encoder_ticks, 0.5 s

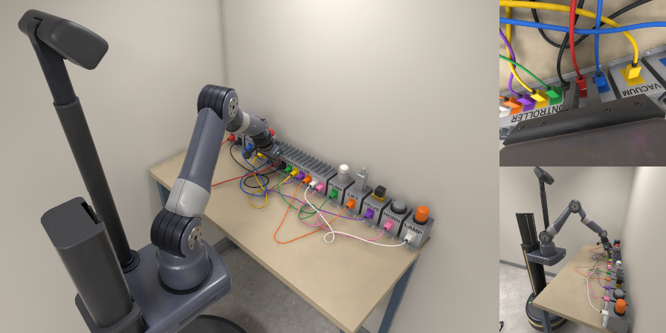R joints -23 50 75 -15 32 31, 629 205 54, 42 2 -91, -5 100 0, 17. Torso joints 517. Base. Camera -222 -645 939, 52 61 -60, 75 -66 -3
1790,2621,2905,1873,2411,2404,17,517,0,0,2048

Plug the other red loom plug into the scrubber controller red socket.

1794,2625,2897,1879,2401,2392,0,517,0,0,2048
